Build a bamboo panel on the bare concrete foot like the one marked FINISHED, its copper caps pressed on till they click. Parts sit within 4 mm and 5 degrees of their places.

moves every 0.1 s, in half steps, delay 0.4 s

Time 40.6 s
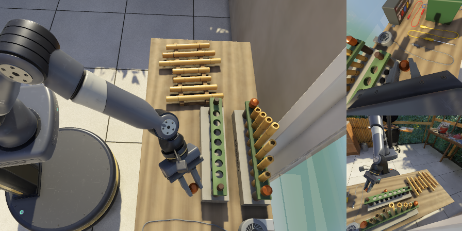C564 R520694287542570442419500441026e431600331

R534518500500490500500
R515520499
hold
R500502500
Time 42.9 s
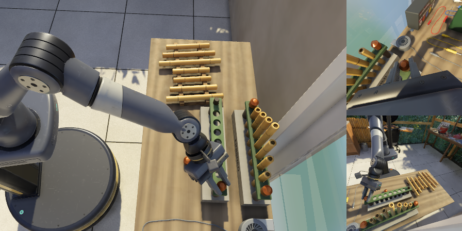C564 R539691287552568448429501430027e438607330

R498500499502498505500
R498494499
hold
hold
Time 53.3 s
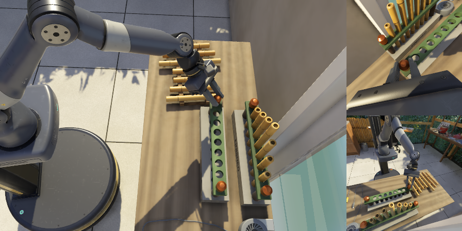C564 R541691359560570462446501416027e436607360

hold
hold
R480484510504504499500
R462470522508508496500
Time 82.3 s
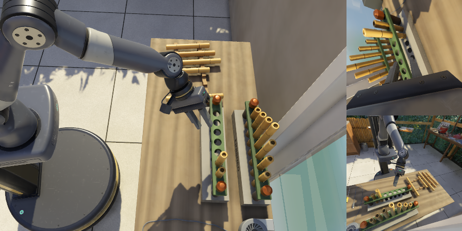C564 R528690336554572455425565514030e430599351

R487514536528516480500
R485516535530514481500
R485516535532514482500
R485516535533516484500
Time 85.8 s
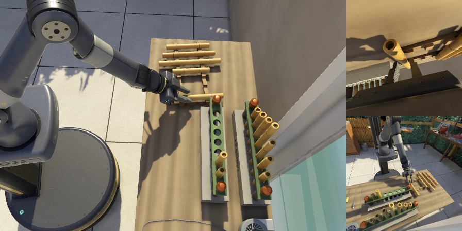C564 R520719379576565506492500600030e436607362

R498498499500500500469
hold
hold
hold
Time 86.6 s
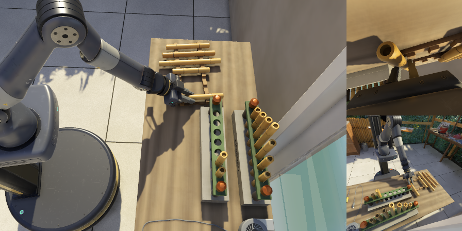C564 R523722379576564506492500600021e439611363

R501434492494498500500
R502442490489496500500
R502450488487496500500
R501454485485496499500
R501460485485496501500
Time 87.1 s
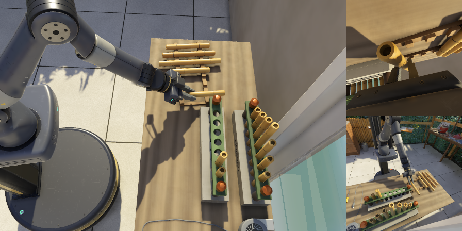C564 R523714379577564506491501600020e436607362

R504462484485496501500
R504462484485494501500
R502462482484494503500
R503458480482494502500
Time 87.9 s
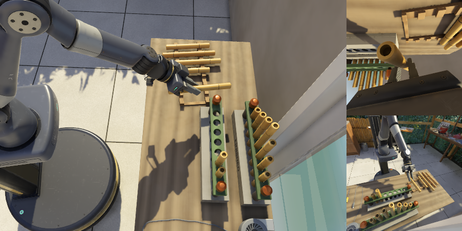C564 R525696373575566497484522596020e426597358

R505444470472488507500
R508440467469488508500
R508440465465486509500
R507440464464486511500
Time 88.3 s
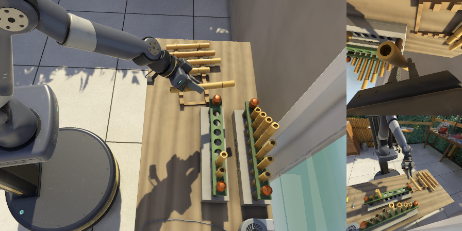C564 R526686368574567491479537591020e422593356

R507444462466486513500
R510446461466484513500
R509452463467484514500
R507454462467486516500
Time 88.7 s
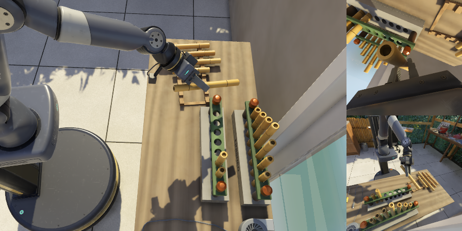C564 R528674361571568481468555577020e418590354

R507458462468486518500
R507464462470484519500
R507468462470484519500
R507470462469484521500
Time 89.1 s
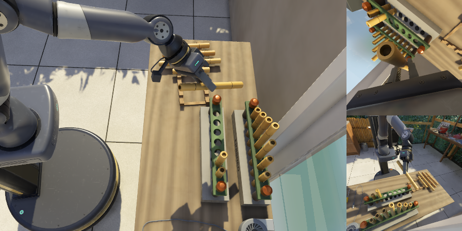C564 R530663353566569472454568557020e416589352

R507474462471484521500
R507478462473484522500
R505484462473484522500
R505488462474482525500
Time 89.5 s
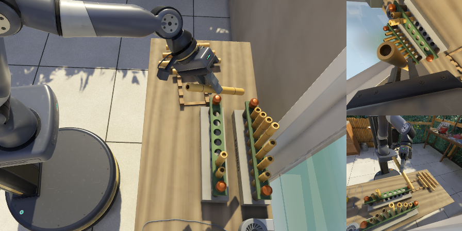C564 R532656345560571463438570535020e417590351

R505492463476482525500
R507496464478484526500
R507498462478484526500
R507504462479482529500
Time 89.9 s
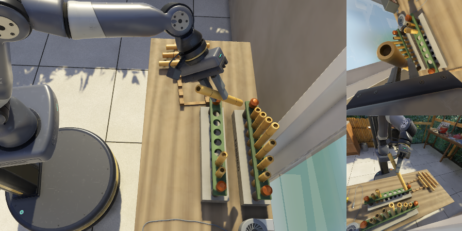C564 R533651337552572455424563512020e421592350

R505508463479482529500
R505512462482482527500
R505516462483482528500
R505522463485480531500
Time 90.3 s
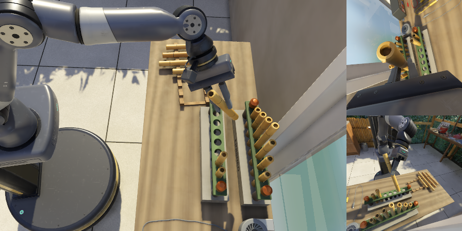C564 R535651329544574449412547492020e426595349

R506526466485482531500
R505528468486484527500
R503532474490486522500
R500530481495490515500
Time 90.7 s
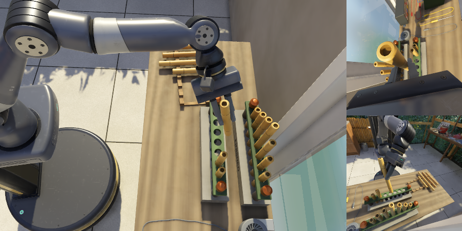C564 R537654321534575444406524475020e432600347

R500526489497494509500
R499516496
hold
hold
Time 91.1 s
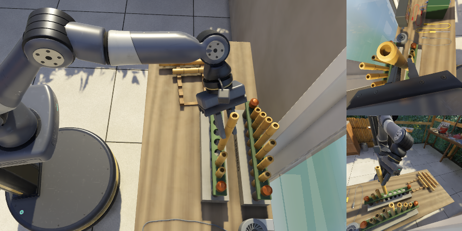C564 R538661315527576441407503463020e439606345

R496498499
hold
hold
hold
R500506500
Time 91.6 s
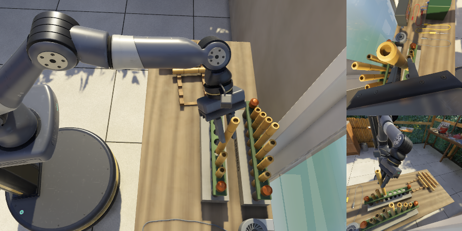C564 R538664314526576440408500461020e440608345

R500516500
R498522499
R498524499
R498538499
R498554499
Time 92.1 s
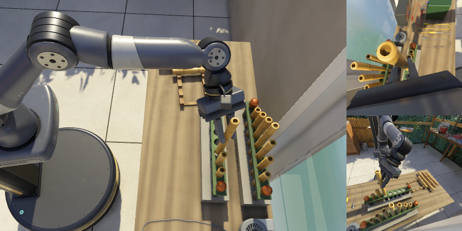C564 R538665314526576440408501461020e440608345

R498560499
R498554499
R496544501
R496536501
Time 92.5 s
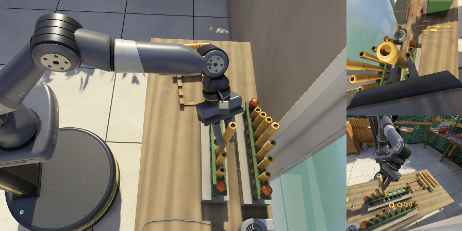C564 R539673314526576440408501461020e441609345

R498532499
R498534499
R498530499
R498520499
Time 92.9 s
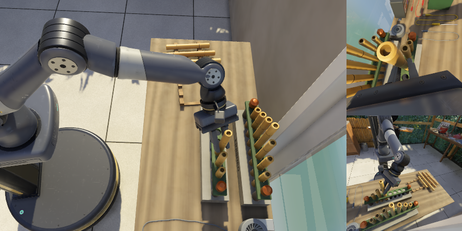C564 R538684314526576440408500461020e444612345

R498510499
hold
hold
hold
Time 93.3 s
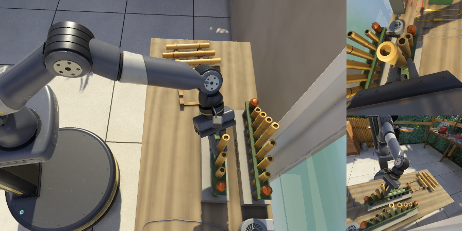C564 R539691314526576440408501461020e445615345

hold
R498498499500500500510
hold
hold
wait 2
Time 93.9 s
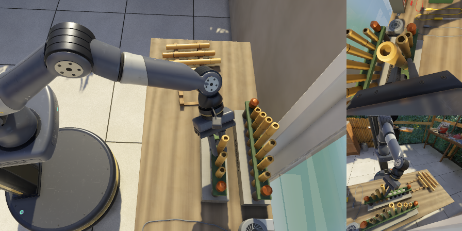C564 R539692314526576440408501461020e446615345

hold
hold
hold
hold
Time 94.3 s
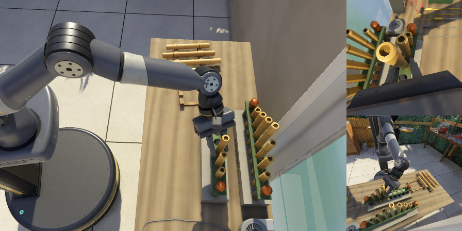C564 R539692314526576440408500461030e446615345

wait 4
R491476518501500498500
R483456541502502494500
R480454556505508485500
R482468562509516476500
R485480560513518471500
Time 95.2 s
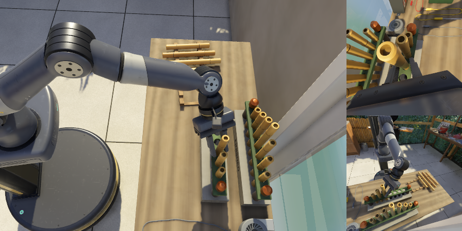C564 R538692315526576440408500461030e446615345

R486488557515518471500
R487492553517518472500
R487496553517518470500
R487498553517518470500
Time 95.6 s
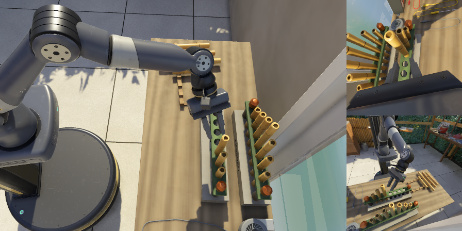C564 R535684327531575442406515469030e440608350

R487498553519516471500
R487500553520516473500
R487500553522516474500
R487502553522518474500
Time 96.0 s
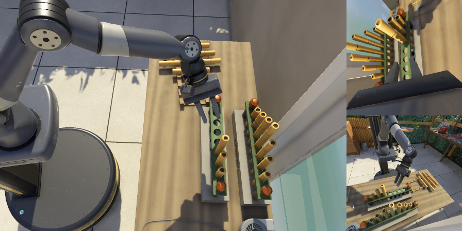C564 R532683339541574446409539484030e435604354

R487506553524516475500
R487508553525516477500
R485506552525516477500
R487510555525516477500
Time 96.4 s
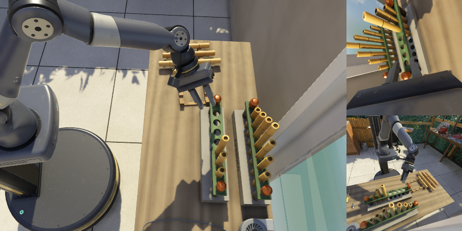C564 R530683351549573452418557502030e431601358

R487512553527516478500
R487514553529516479500
R485514552531516479500
R487516553530514481500
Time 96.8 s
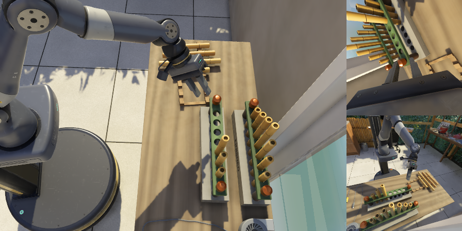C564 R528685363557571459431568523030e428599361

R487518553530514483500
R487520553531514484500
R485520552531514484500
R485522552533514486500
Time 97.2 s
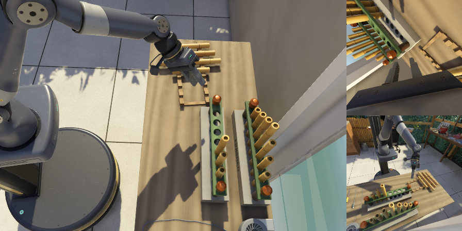C564 R525688375563570467446571546030e426599365

R487524553534514487500
R487524553534514487500
R485526552534514489500
R485528552533514491500
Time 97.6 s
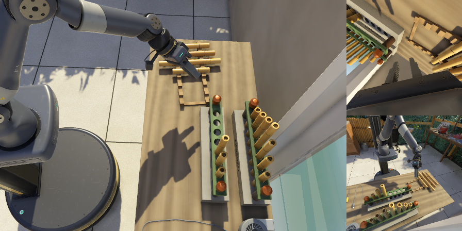C564 R523693386569568476460564566030e425599369

R486530550535514491500
R487530553537512492500
R485532552536512494500
R486532550536512496500
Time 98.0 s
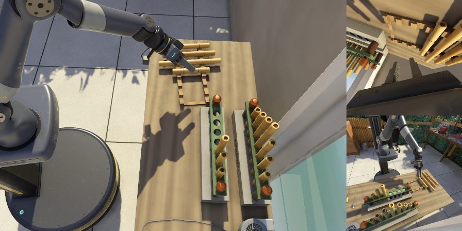C564 R520699398573567486473548584030e425601374

R487534548536512496500
R488530545533512497500
R488526538526510499500
R492518527520506499500
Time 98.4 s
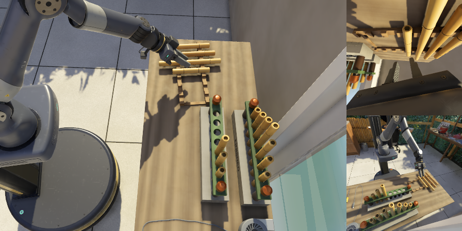C564 R517706410575566496483525595030e426605379

R495512515513504500500
R498504506506502500500
R497498501503500499500
R499498497
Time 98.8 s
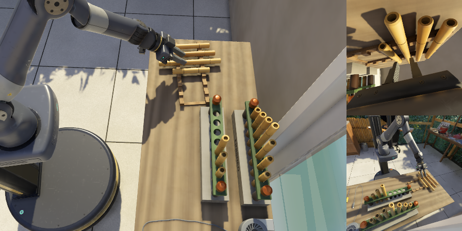C564 R515712419576564504491504599030e427610383

hold
hold
hold
R515512499
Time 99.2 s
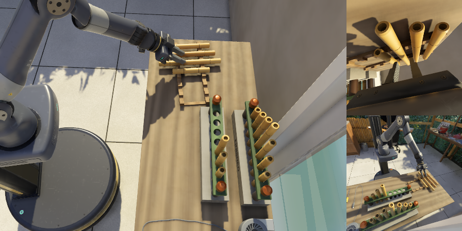C564 R515713421577564506492500600030e428611385

R532526499
R539532499
R533526501
R523518500
R515510499
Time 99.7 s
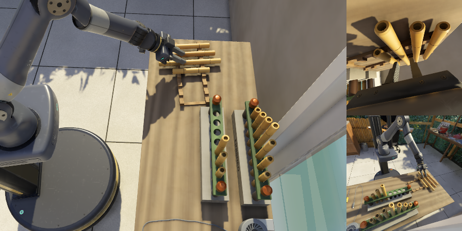C564 R516714421577564506492500600030e429612385

R507504498
hold
hold
R496498499500500500469
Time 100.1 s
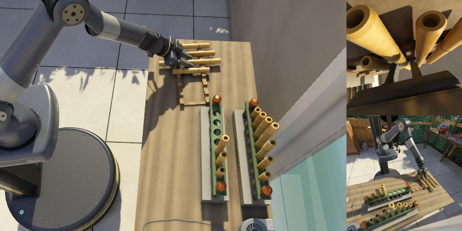C564 R524721421577564506492500600030e434619386

hold
hold
hold
hold
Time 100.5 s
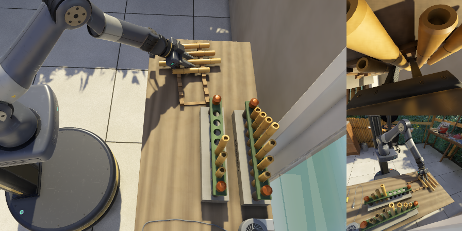C564 R525721421577564506492500600030e435620386

hold
R499466496
R502436490496498501500
R502426477485494501500
R505430463477492500500
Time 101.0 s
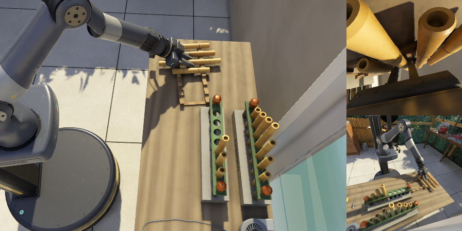C564 R525722421577564506492500600021e435620386

R506436453470490502500
R506444447467490503500
R507448445464488504500
R507452445464486506500
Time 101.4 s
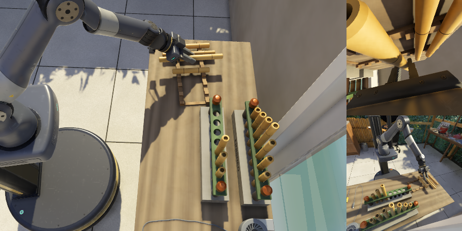C564 R525711419576564505490505599021e432614383

R510452444464486506500
R510454444464488506500
R508456443463488508500
R506456443464486511500
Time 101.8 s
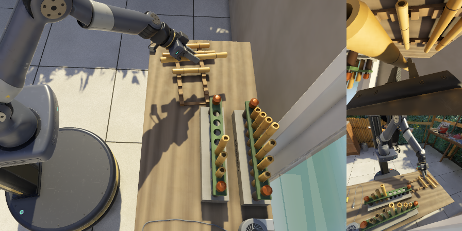C564 R526699409575566495482528594021e428606377

R507458445466486513500
R507460445467486514500
R507464445467486514500
R507462445467486514500
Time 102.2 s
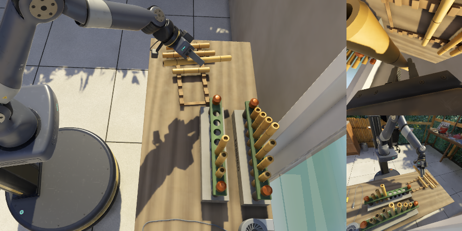C564 R529690397572567484471551581021e426602372

R507464445469484516500
R505466444470484517500
R506468443470486517500
R507470445470486519500
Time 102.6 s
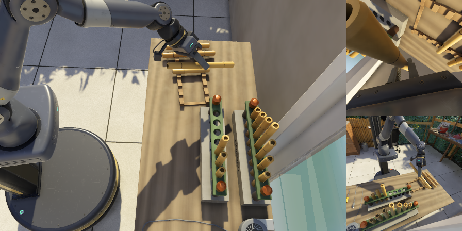C564 R530681385568569474457565563021e425599368

R507472445471484521500
R505474444473484522500
R506474443473484522500
R507476445473484522500
